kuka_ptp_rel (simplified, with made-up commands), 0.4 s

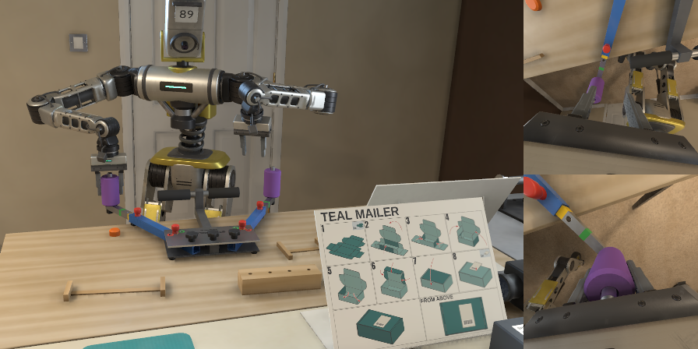R joints 68 46 -87 121 69 -85 50, 350 -144 77, 2 2 -100, 43 -90 -1, 56. L joints 78 77 -70 126 108 -111 52, 266 309 226, -35 0 -94, 0 -100 0, 50. Torso joints 419. Base. Camera 1987 640 670, -94 -17 -28, -18 98 4

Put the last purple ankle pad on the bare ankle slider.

R: PTP_REL {A1 0.05, A2 -0.20, A3 0.09, A4 -0.46, A5 0.50, A6 -0.11, A7 -0.41}
R: GRIP(51.4)
